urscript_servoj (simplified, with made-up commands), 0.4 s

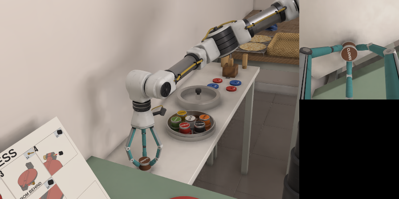R joints 65 -18 -86 53 65 -80 -40, 561 268 40, 2 7 -100, -36 93 6, 38, tips 0 -25 198, 22 13 199, -23 14 199. Torso joints 440. Camera 190 1090 724, 34 -83 -44, -94 -34 -8
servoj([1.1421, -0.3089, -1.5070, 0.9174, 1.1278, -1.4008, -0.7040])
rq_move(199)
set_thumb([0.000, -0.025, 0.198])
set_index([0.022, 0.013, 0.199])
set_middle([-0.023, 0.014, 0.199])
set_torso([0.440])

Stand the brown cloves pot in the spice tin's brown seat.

servoj([1.1444, -0.1119, -1.4656, 1.2576, 1.1124, -1.5036, -0.5930])
rq_move(220)
set_thumb([0.000, -0.013, 0.195])
set_index([0.005, 0.003, 0.193])
set_middle([-0.007, 0.004, 0.194])
